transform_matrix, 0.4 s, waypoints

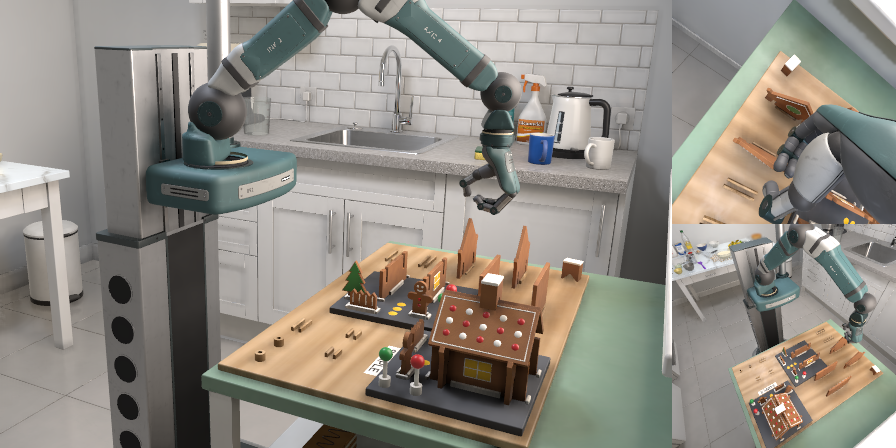R 543 217 147, -59 9 -80, 79 -12 -60, 9, tips 15 11 113, 20 34 105, 5 36 103. Base. Camera 886 -1111 489, -43 86 -28, 89 45 2
matrix: 0.151 0.791 -0.593 0.543 0.989 -0.120 0.091 0.217 0.001 -0.600 -0.800 0.147; gripper: 0.009; thumb: 0.015 0.011 0.113; index: 0.020 0.034 0.105; middle: 0.005 0.036 0.103
base: 0.000 0.000 0.000

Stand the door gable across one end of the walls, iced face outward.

matrix: 0.151 0.791 -0.592 0.543 0.989 -0.121 0.090 0.217 0.000 -0.599 -0.801 0.090; gripper: 0.010
